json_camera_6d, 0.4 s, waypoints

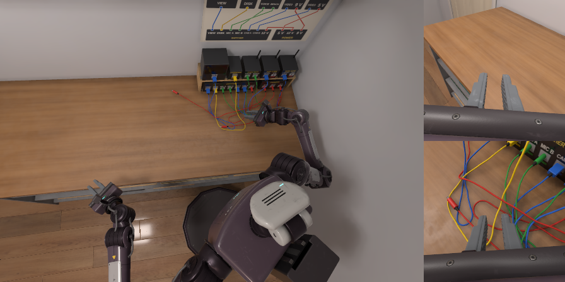R 195 -143 1206, -69 -14 71, 51 -79 34, 20. L -478 180 902, -77 -42 49, 60 -73 33, 21. Base. Camera 1149, 12 -32 -94
{"right": {"position": [0.195, -0.143, 1.206], "rotation": [-0.522, -0.593, -0.613, 0.507, -0.794, 0.336], "gripper": 0.020}, "left": {"position": [-0.478, 0.180, 0.902], "rotation": [-0.221, -0.545, -0.809, 0.603, -0.728, 0.326], "gripper": 0.021}, "base": [0.000, 0.000, 0.000]}

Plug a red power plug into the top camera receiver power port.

{"right": {"position": [0.127, -0.116, 1.192], "rotation": [-0.613, -0.307, -0.728, 0.081, -0.941, 0.329], "gripper": 0.020}, "left": {"position": [-0.478, 0.180, 0.902], "rotation": [-0.221, -0.544, -0.809, 0.603, -0.729, 0.325], "gripper": 0.021}, "base": [0.000, 0.000, 0.001]}
